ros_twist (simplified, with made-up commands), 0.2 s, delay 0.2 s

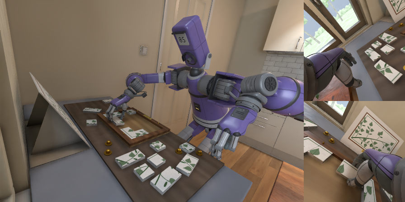R 584 -89 41, 16 1 -99, 97 16 16, 45, tips 17 16 124, 24 76 125, 6 76 125, -10 43 56. L 440 417 141, 0 0 -100, -99 -15 0, 56, tips 15 -11 124, 24 -82 126, 6 -83 125, -10 -40 66. Base. Camera 838 597 383, -54 -79 -30, -84 54 11

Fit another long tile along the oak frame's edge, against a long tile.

right_twist: {linear: {x: 0.001, y: -0.003, z: -0.003}, angular: {x: -0.01, y: 0.01, z: -0.01}}
right_gripper: {position: 0.030}
right_thumb: {thumb_x: -0.004, thumb_y: -0.034, thumb_z: 0.007}
right_index: {index_x: 0.002, index_y: 0.014, index_z: 0.004}
right_middle: {middle_x: -0.001, middle_y: 0.013, middle_z: 0.004}
right_ring: {ring_x: 0.000, ring_y: 0.000, ring_z: 0.000}
left_twist: {linear: {x: 0.000, y: 0.000, z: 0.000}, angular: {x: 0.00, y: 0.00, z: 0.00}}
left_gripper: {position: 0.056}
left_thumb: {thumb_x: 0.000, thumb_y: 0.000, thumb_z: 0.000}
left_index: {index_x: 0.000, index_y: 0.000, index_z: 0.000}
left_middle: {middle_x: 0.000, middle_y: 0.000, middle_z: 0.000}
left_ring: {ring_x: 0.000, ring_y: 0.000, ring_z: 0.000}
cmd_vel: {linear: {x: 0.000, y: 0.000}, angular: {z: 0.00}}
